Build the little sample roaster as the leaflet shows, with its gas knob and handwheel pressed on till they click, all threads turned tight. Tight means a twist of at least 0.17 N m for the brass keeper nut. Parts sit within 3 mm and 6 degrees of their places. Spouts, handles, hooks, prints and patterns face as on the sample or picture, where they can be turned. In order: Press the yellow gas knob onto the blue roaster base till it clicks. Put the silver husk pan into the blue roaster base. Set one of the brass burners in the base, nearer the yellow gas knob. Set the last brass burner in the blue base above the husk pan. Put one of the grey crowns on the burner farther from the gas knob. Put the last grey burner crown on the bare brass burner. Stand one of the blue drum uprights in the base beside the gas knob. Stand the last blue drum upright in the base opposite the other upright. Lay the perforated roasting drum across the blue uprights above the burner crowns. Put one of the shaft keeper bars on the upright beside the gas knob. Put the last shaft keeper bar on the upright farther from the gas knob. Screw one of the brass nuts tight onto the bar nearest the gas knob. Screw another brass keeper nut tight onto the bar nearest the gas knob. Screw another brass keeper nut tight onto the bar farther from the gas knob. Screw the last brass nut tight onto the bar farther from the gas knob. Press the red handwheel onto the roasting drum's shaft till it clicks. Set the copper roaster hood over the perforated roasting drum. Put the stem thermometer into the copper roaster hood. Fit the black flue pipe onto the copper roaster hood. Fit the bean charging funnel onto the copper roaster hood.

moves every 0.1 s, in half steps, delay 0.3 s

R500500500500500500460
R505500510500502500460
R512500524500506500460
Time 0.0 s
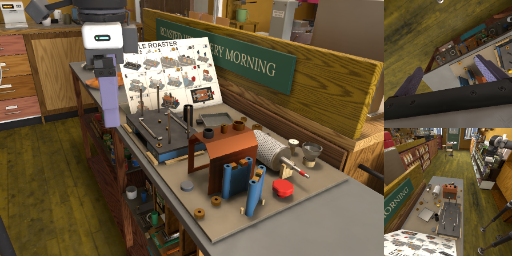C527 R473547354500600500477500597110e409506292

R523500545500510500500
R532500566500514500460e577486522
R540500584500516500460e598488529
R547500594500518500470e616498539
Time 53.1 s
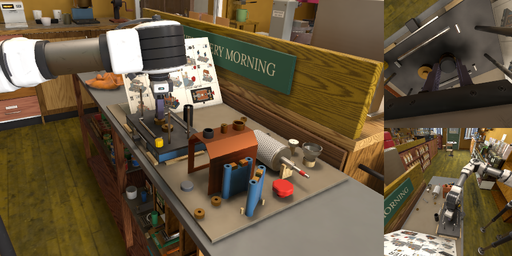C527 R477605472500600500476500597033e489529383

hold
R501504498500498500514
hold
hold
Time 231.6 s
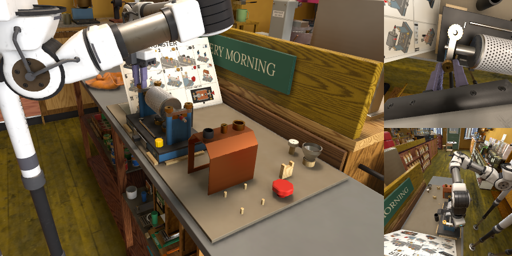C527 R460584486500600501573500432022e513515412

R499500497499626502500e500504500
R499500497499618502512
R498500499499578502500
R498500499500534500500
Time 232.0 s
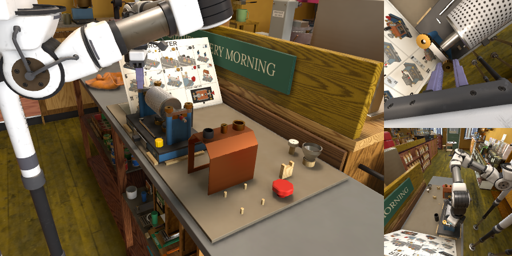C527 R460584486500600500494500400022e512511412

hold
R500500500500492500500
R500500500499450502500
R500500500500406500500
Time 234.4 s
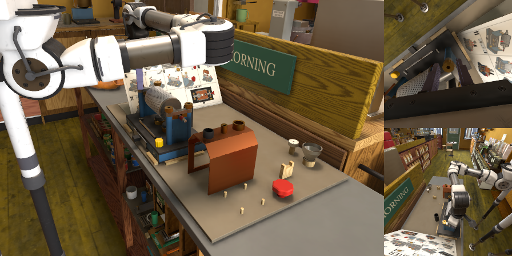C527 R460584485500600500485500599034e516531414

R500500500500372500500
R500500500500372500500
R500500500500372500500
R500500500500382500485
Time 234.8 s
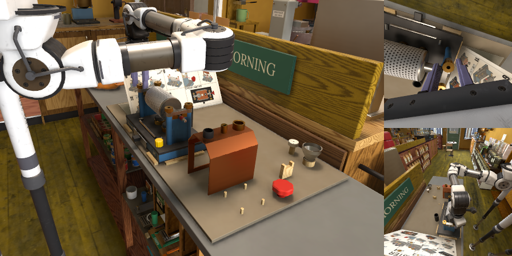C527 R460584485500600500409500542034e516535414

R500500500500422500500
R500500500500466500500
hold
hold
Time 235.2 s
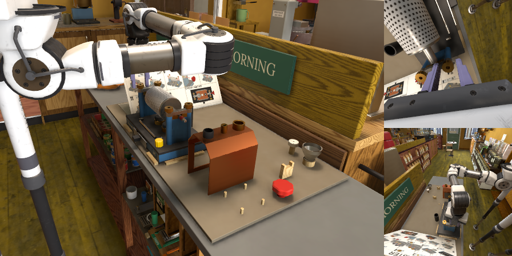C527 R460584485500600500408500461034e516537414

hold
hold
R500500500500500500495
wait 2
R500500500500546500500e500502500
R500500500500592500500
R500500500500616500500
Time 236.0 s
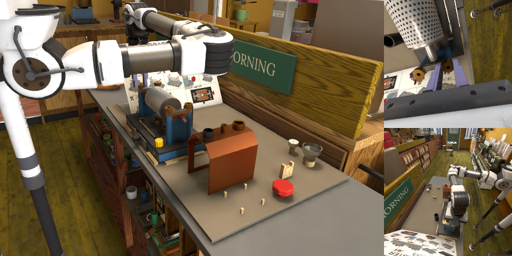C527 R460584485500600500411500455023e516537414

R500500500500616500500
R500500500500618500500e501494498
R500500500500618500500
R500500500500618500500
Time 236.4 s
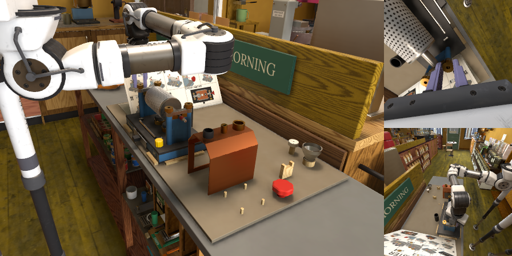C527 R460584485500600500400500502022e516536414

R501500498500618500500
R501500498500618500500
R501500498499618502500
R501500498499618502500
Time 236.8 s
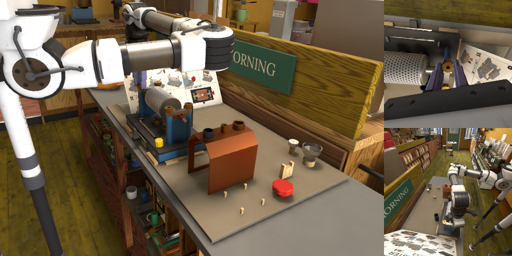C527 R460584485500600500433500574022e516534414

R501500498500620500500e498488499
R501500498498620499500
R501500498498618499500
R501500496500618500500
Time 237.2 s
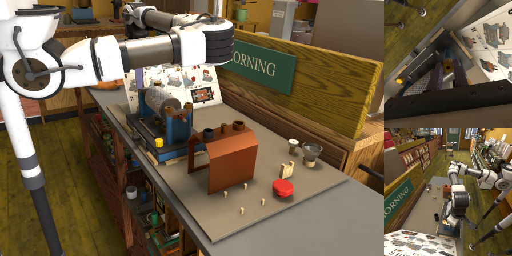C527 R460584486500600500507500600022e516530414

R501500496499618502500
R501500496497618501500e499484497
R501500496497618501500
R500500496497618501500
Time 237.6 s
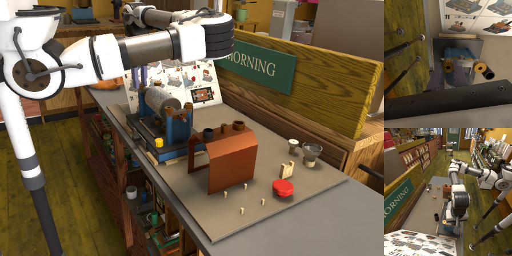C527 R460584486500600500571500570022e515527413

R500500496498618499500
R500500496497618501500
R499500497497618501500e496480499
R499500497497618501500
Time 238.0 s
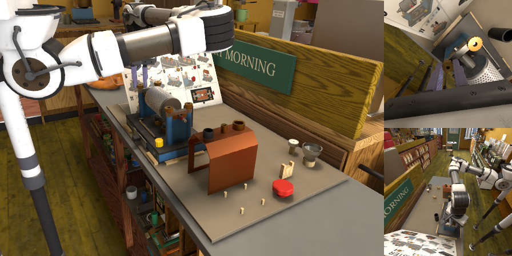C527 R460584486500600501599500486022e515523413

R499500497500618500500
R499500497500618500500
R499500497499618502500
R499500497499618502500e492474499
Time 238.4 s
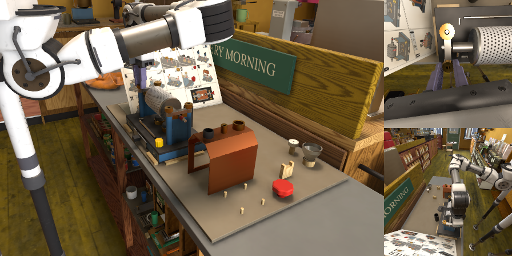C527 R460584486500600500566500425022e514519412

R499500497499610502500
R498500499500572500500
R498500499500532500500
hold
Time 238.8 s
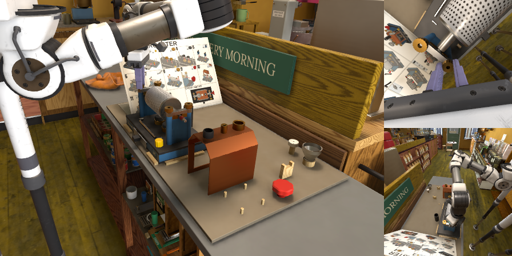C527 R460584485500600500481500402022e512512412

R500500500500500500500
hold
hold
hold
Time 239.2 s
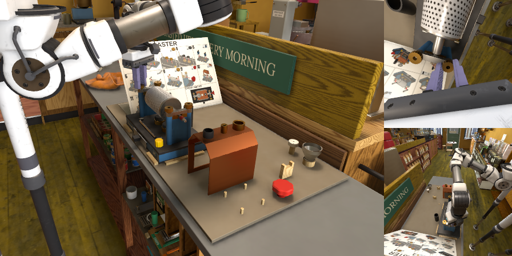C527 R460584485500600500450500413022e512510412

hold
R500500500500506500500
R500500500500512500500
R500500500500518500500
R500500500500518500500
R500500500500514500500
hold
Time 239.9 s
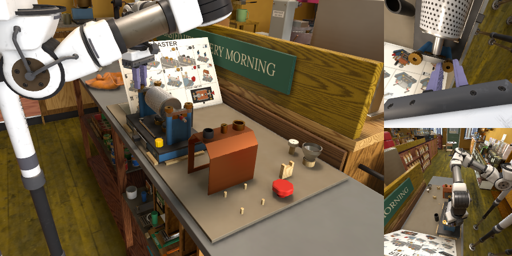C527 R460584485500600500448500415022e511510412

hold
R500500500500502500514
hold
hold
